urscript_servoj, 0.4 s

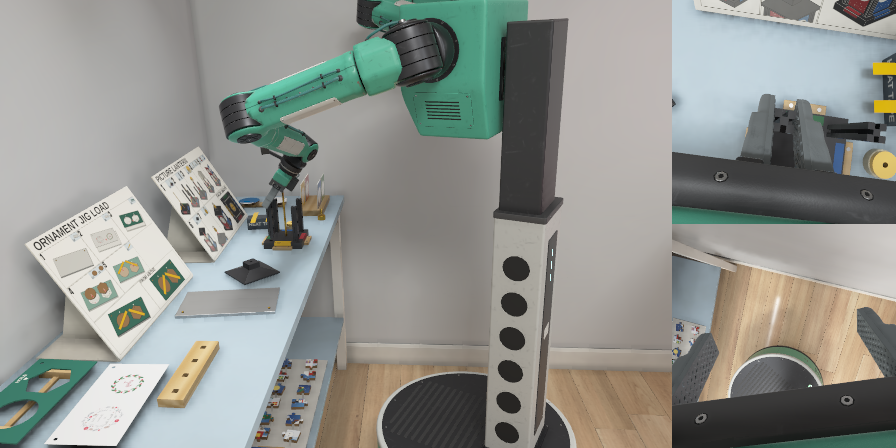R joints 105 2 77 143 91 94 -104, 229 -548 465, 30 -20 -93, -66 -75 -6, 110. L joints 72 23 -106 95 34 -81 -67, 627 109 143, 53 25 -81, 43 -90 0, 15. Torso joints 796. Base. Camera -455 1359 637, 52 -78 -33, -84 -54 -5
servoj([1.8294, 0.0314, 1.3461, 2.4934, 1.5856, 1.6389, -1.8115]) # right
rq_move(0) # right
servoj([1.2487, 0.4054, -1.8524, 1.6613, 0.5991, -1.4098, -1.1685]) # left
rq_move(220) # left
set_torso([0.796])
set_base([0.000, 0.000, 0.0000])

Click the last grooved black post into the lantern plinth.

servoj([1.2441, 0.4059, -1.8545, 1.6505, 0.5951, -1.3996, -1.1712]) # left
rq_move(255) # left
